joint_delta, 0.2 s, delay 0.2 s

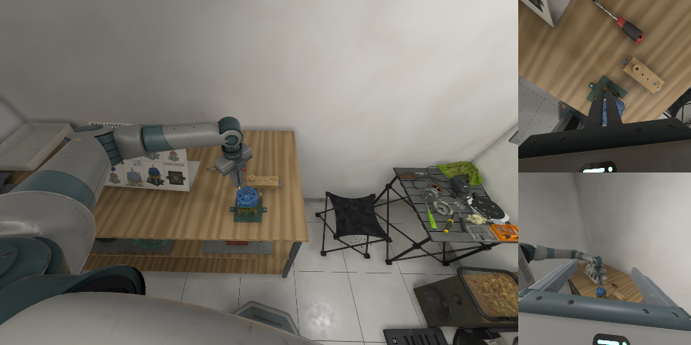R joints 21 39 36 125 -60 88 -4, 442 -312 1435, 35 93 -7, 89 -36 -27, 128. L joints 63 44 -80 106 69 -86 -59, 558 235 998, 0 0 -100, 86 -51 1, 8. Torso joints 923. Base. Head 16 51. Camera 129 21 1643, 61 18 -77, 28 -96 0

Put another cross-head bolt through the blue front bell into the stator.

L497500499499497503500492 E501500
